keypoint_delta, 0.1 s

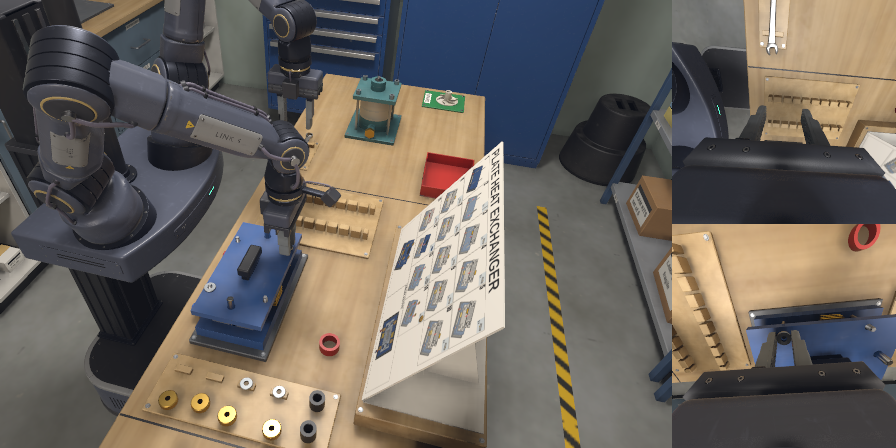R -70 650 650, 0 100 -1, -24 -1 -97, 21. L -69 553 954, 0 100 0, 97 0 -24, 50. Base. Camera 756, 3 67 74, 100 -4 0

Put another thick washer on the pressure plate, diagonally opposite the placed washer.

R500506500495499480505499520 L500500500500500500500500500 B500500500
